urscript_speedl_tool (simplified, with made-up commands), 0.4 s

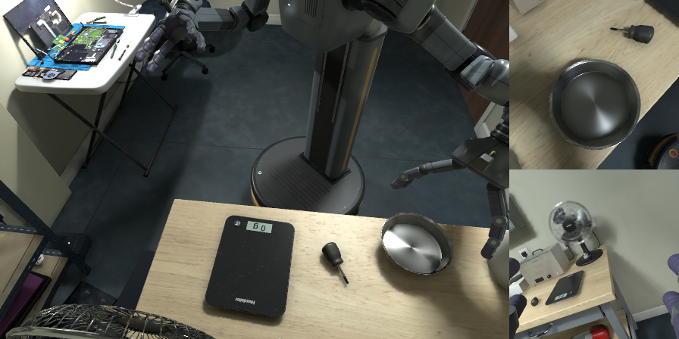R -246 465 810, -6 7 -100, -91 40 8, 151, tips 22 -87 176, 22 87 176, -22 87 176, -22 -87 176. L 364 589 358, -45 83 -34, -60 0 80, 151, tips 22 101 167, 22 -101 168, -22 -101 168, -22 101 168. Camera 1586, -3 77 64, 100 3 0

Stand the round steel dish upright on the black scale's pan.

right: speedl(in_tool([0.000, 0.000, 0.000, 0.00, 0.00, 0.00]), a=5)
right: rq_move(0)
right: set_thumb([0.000, 0.000, 0.000])
right: set_index([0.000, 0.000, 0.000])
right: set_middle([0.000, 0.000, 0.000])
right: set_ring([0.000, 0.000, 0.000])
left: speedl(in_tool([-0.021, 0.002, 0.103, 0.00, -0.02, 0.00]), a=5)
left: rq_move(0)
left: set_thumb([0.000, 0.000, 0.000])
left: set_index([0.000, 0.000, 0.000])
left: set_middle([0.000, 0.000, 0.000])
left: set_ring([0.000, 0.000, 0.000])
